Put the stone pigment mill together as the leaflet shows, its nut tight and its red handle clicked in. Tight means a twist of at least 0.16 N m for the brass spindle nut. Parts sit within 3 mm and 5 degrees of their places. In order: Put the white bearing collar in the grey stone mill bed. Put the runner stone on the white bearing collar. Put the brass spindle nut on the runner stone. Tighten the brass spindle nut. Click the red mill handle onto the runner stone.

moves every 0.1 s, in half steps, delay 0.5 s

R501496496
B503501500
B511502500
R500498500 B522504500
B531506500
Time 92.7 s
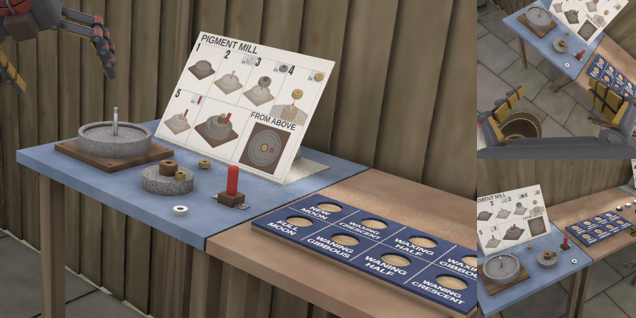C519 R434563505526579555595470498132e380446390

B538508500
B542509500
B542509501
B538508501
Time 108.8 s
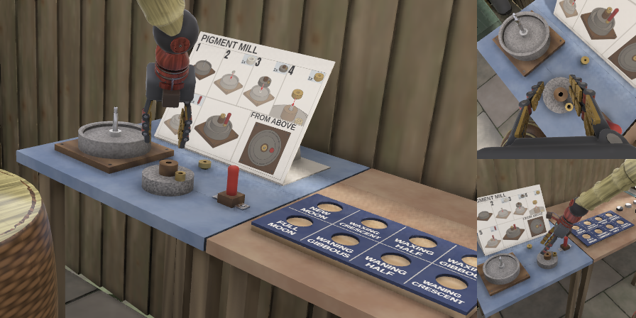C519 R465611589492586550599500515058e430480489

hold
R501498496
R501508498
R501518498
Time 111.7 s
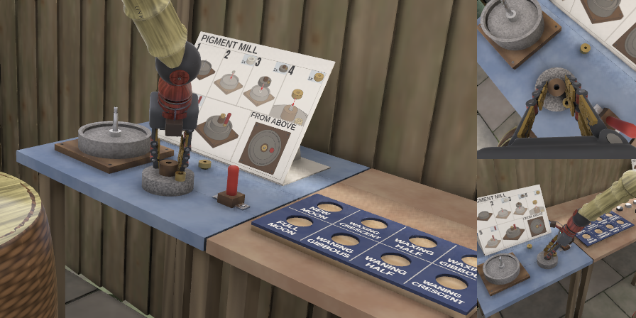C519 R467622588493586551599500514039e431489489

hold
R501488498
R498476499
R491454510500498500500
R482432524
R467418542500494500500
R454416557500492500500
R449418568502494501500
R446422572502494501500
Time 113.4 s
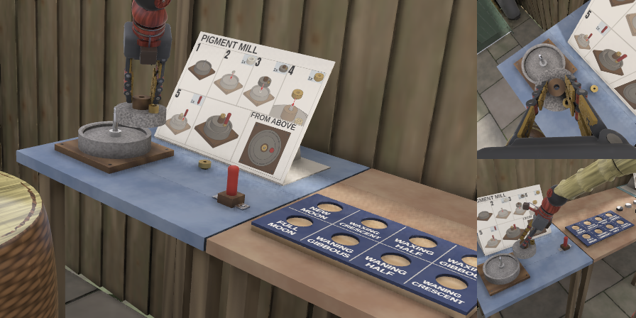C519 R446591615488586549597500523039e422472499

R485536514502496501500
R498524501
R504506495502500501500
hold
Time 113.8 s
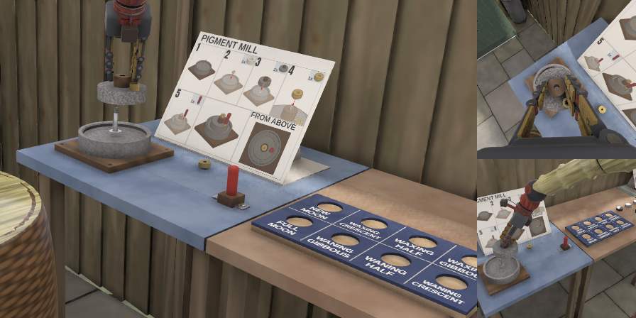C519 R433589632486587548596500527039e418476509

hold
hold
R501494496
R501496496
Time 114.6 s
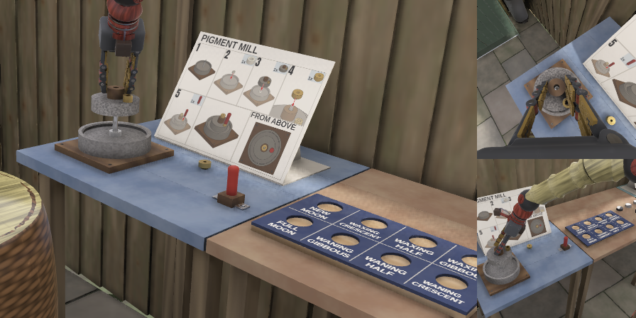C519 R431596634485586549596500529039e418480513

R499500496
R501502496
R501502496
R501502496
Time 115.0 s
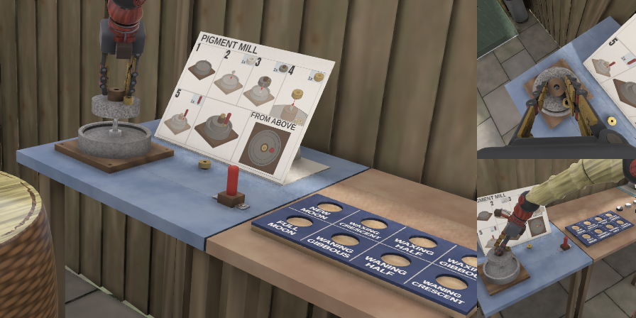C519 R431597634485586549596500529039e419481513

R502500494
R502502494
R501500496
R501498496
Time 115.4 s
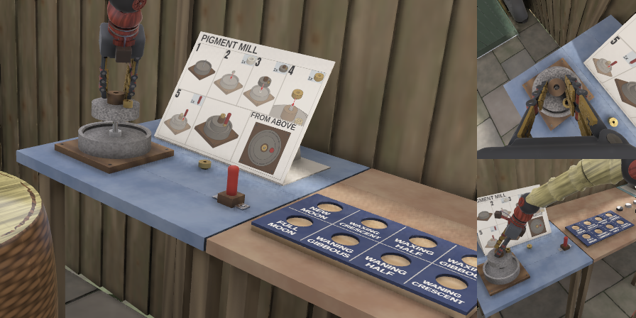C519 R431600634485586549596500529039e419482514

hold
hold
hold
hold
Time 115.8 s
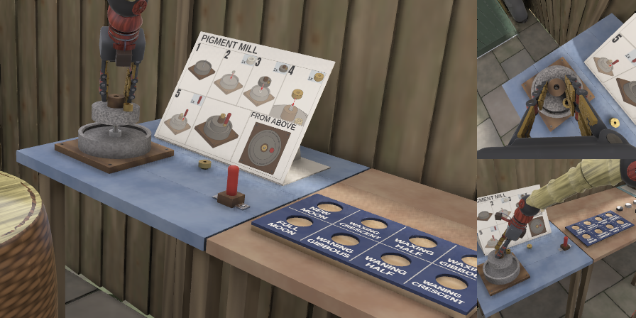C519 R431601634485586549596500529039e419483514

R499502496
R501514496
R501526496
R501526496
R501522496
R500516494
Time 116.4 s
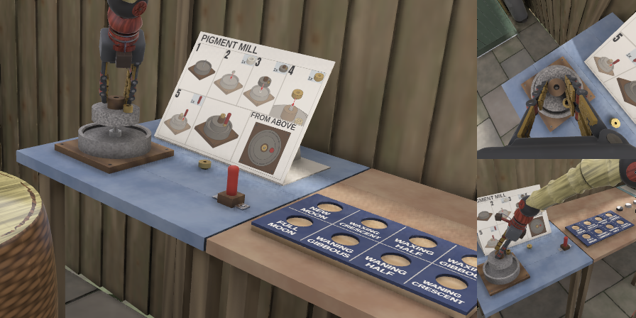C519 R431602634485586549596500529039e419484514

R502508494
R501500496
R501496496
hold
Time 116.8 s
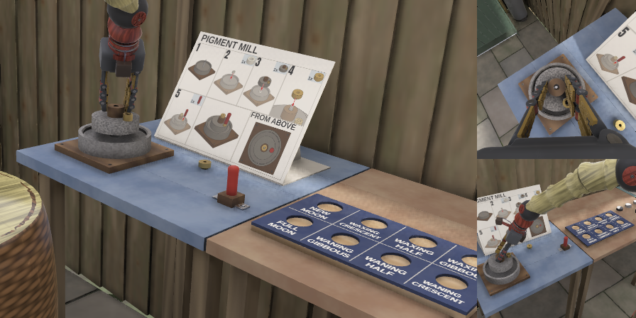C519 R431608634485586549596500529039e419488516

hold
R501500498500500500517
hold
hold
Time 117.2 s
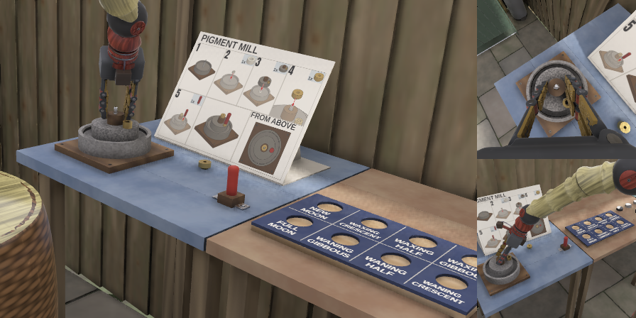C519 R431611634485586549596500529039e420489517

hold
hold
R500496494
hold
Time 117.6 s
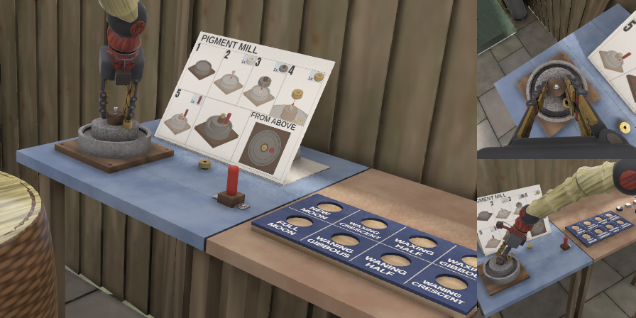C519 R431611634485586549596500529039e420489517

hold
hold
hold
R501484498
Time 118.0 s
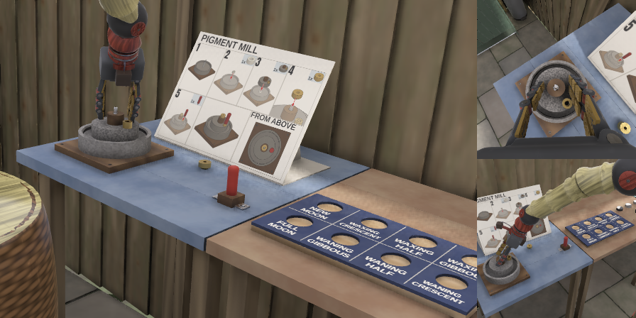C519 R431612634485586549596500529056e420489517

R501468496500498500492
R504450495498490499500
R511442491492482498500
R524446488491472495500
R536460485489466495500
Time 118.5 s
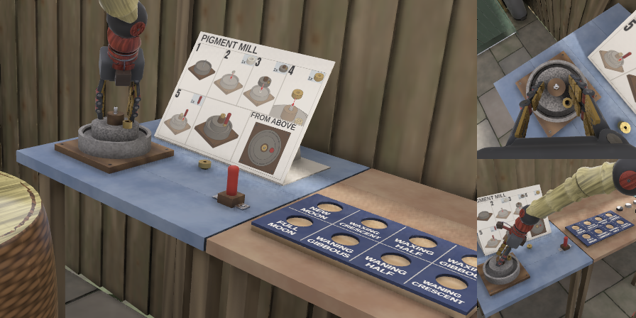C519 R431611634485586549596500529056e420489517

R547476483487464494500
R555486483488464492500
R556498481488464492500
R556506481490464493500
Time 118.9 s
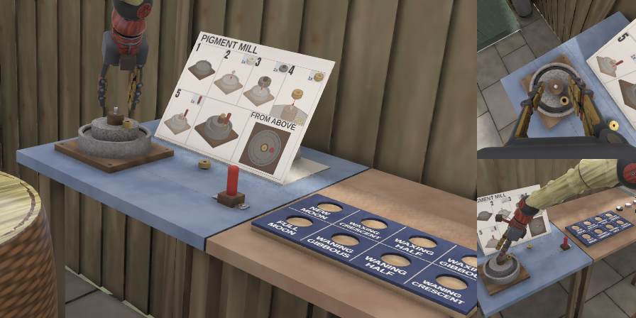C519 R433601633481588544592500540048e421484516

R553512482490464491500
R553516484491464489500
R552520486491464489500
R552522486493464489500
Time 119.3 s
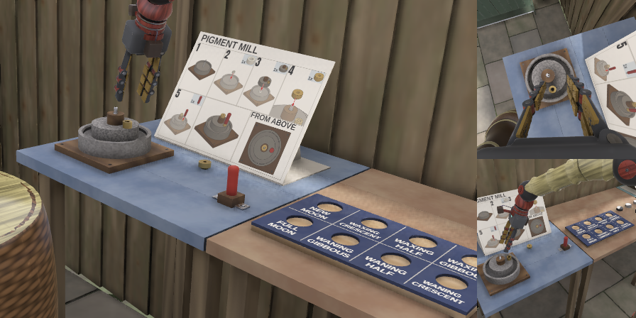C519 R444598630476592530579500562048e428487520

R550524486493464488500
R548524485494464486500
R548526487496464486500
R548526487496464486500
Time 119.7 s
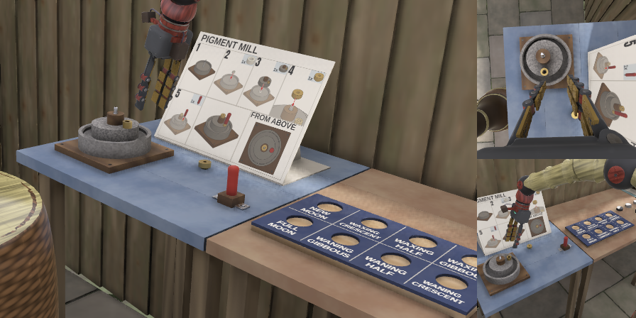C519 R455602627476595517560500580048e434494525

R548528485496464486500
R550528487498464487500
R548530485498466487500
R546528486500466485500
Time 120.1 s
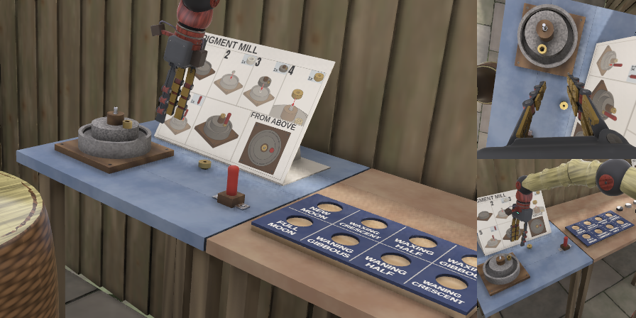C519 R465608625481598507537500593048e438502529

R544530486500464485500
R542532485500464485500
R534526489501472488500
R524520490502480492500
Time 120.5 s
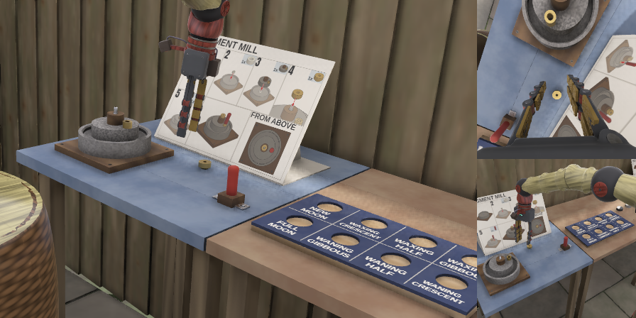C519 R475615623489599501512501599048e441509532

R512508493501490496500
R504500495501496498500
hold
hold
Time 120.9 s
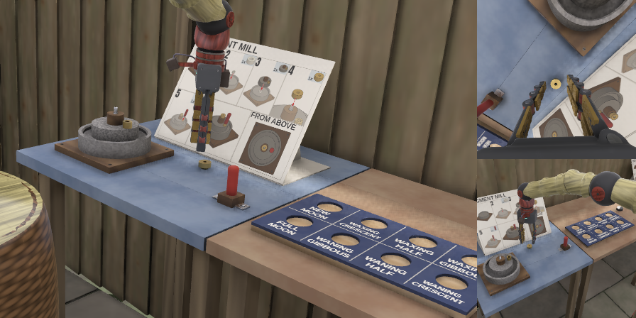C519 R484622621498600499487501599048e443513532

R501510498
R501524498
R499534498
R501530498
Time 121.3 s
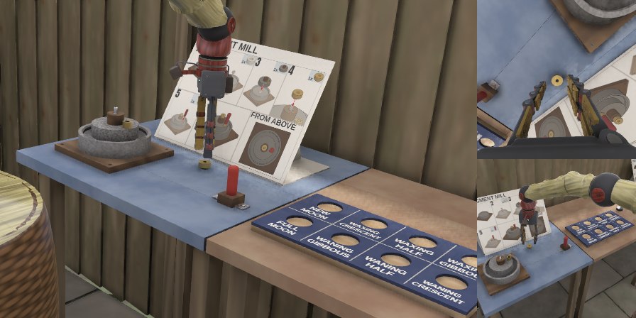C519 R485623620499600500482500598048e443513532

R499522498
R499510496
hold
hold
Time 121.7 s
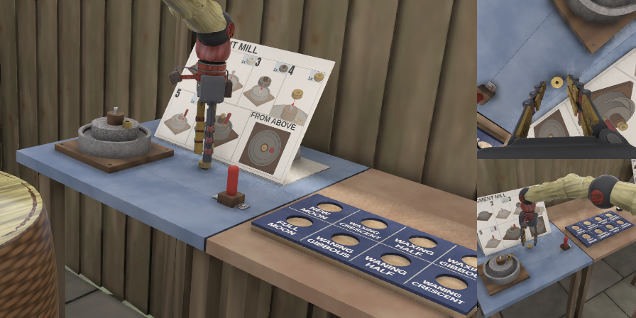C519 R485628621499600499483500598048e443517533

R501496498
R501498498500500500460
R501498496500500500460
R499496496500500500460
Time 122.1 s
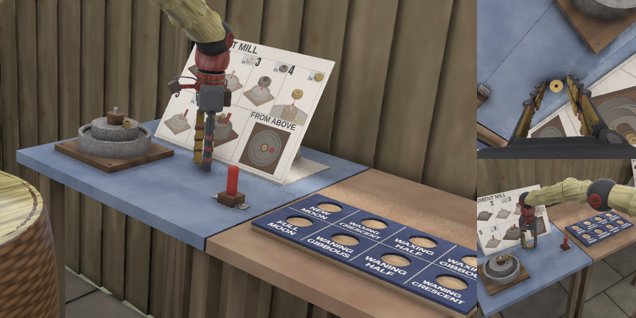C519 R485632621499600500483500598048e444519533

hold
hold
R501496496500500500460
R501496496500500500460
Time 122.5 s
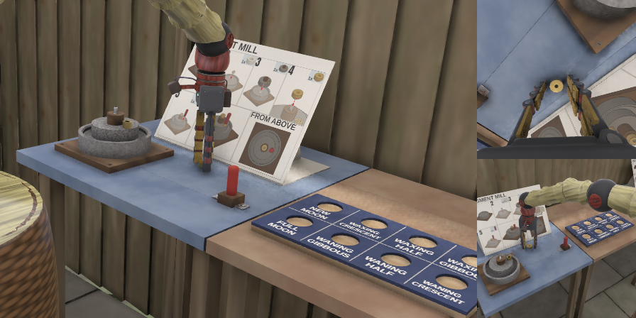C519 R485632621500600499483500598048e444519533

hold
hold
hold
hold
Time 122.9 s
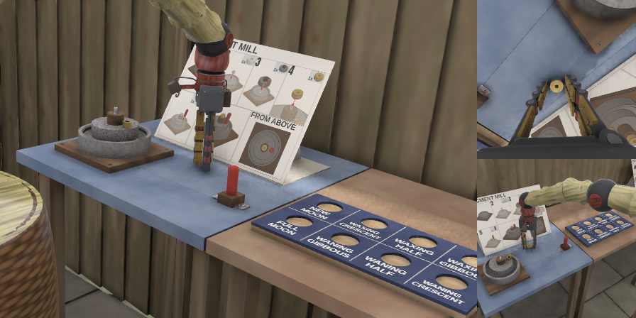C519 R485632621500600499483501598031e444519533

hold
hold
hold
R499488498
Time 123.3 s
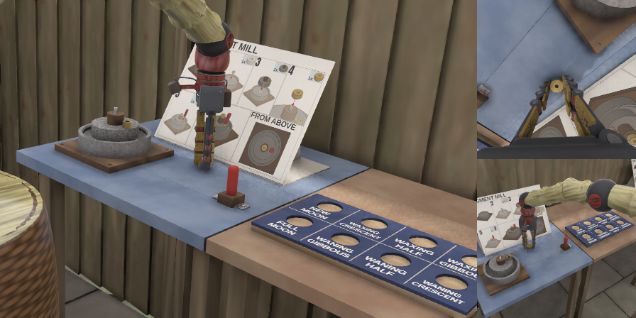C519 R485632621500600499483501598028e444519533

R499476498502496501500
R492458500502484501500
R483444501500474500500
R471436506501468498500
R460436507500464500500
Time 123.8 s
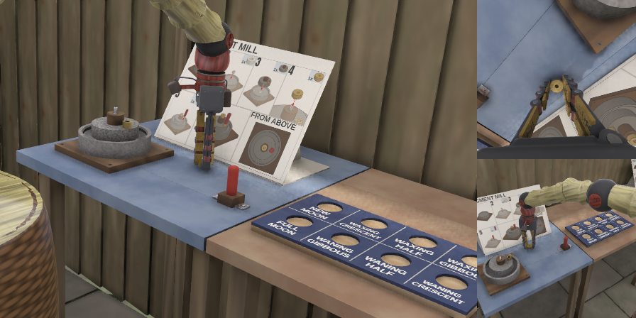C519 R485632621500600499483501598028e443519533

R452442509498462499500
R449446512498464499500
R447450511500464500500
R444452513499462502500
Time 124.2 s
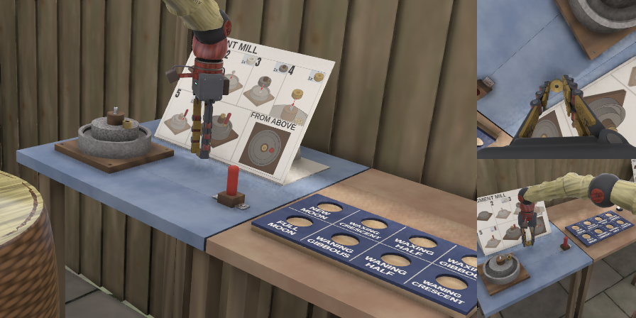C519 R482622622500600500467500594028e441511532

R444452513499462502500
R440458512500464500500
R438460511500464500500
R434464512500464500500
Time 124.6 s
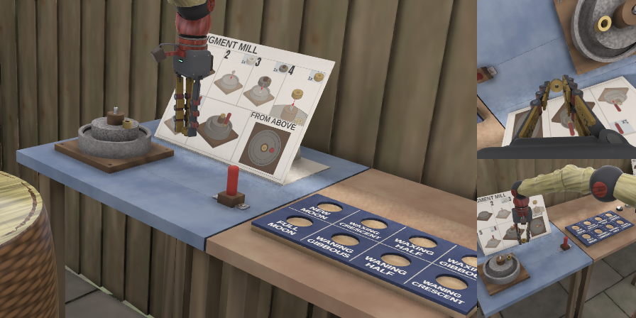C519 R471612625501600500443500582028e435504532

R435468514500462500500
R433474514499462502500
R431482513499464502500
R430490513500464500500
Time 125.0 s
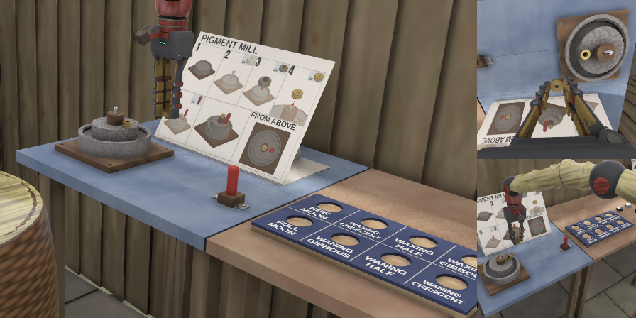C519 R459603628500600500423501564028e428499532

R432502511500464500500
R439510509500466500500
R457514506501474502500
R474512505501482502500
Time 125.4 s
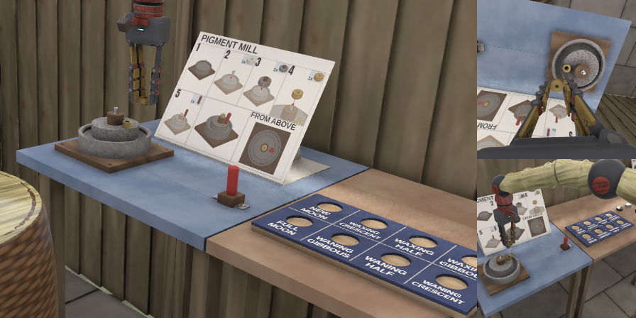C519 R445598631500600499409500542028e421496533

R490504499
hold
R501494496
hold
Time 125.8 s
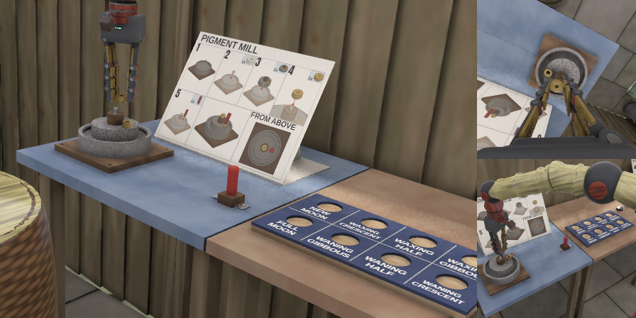C519 R432601634500600499402501519028e415497535

hold
R501498498
R501502498
R501506496
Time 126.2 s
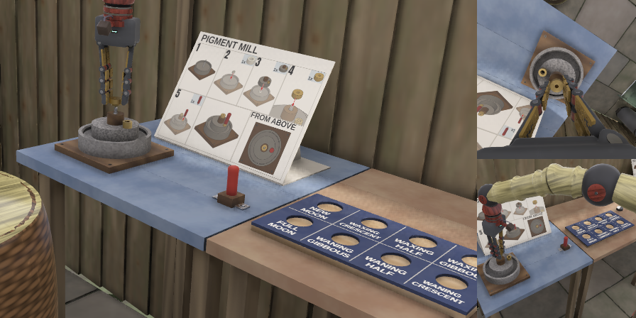C519 R431602635500600500401500516028e415498536

R501506496
R501506496
R499506496
R499508496
R501508496
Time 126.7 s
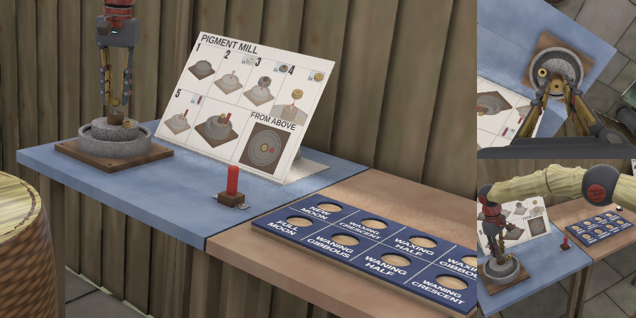C519 R431603635500600499401500516028e415499536

R501508496
R499510496
hold
R501498498
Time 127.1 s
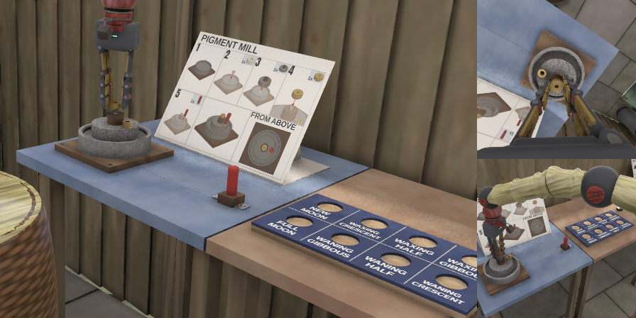C519 R431605635500600500401500516028e415500536

R501498496
hold
hold
hold
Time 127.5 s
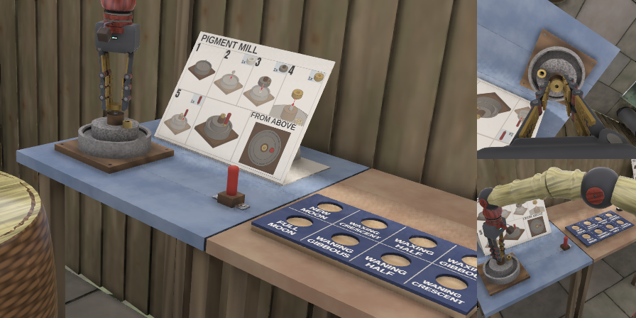C519 R431605635500600500401500516028e415501537

hold
R499498496500506500500
R499498496500544500500
R499498496500586500500
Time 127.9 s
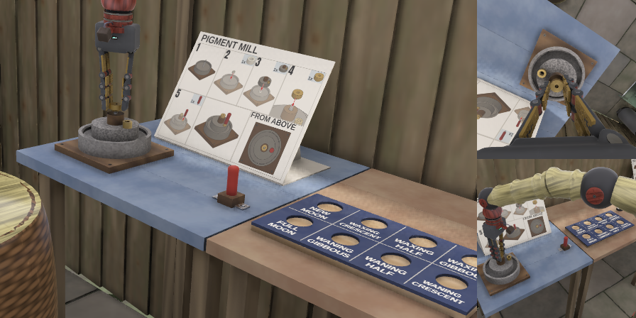C519 R431605635500600499401500516028e415500537

R499498496500608500500
R499498496500614500500
R501498496502614501500
R501498496502614501500
R501498496500614500500
R501498496502614501500
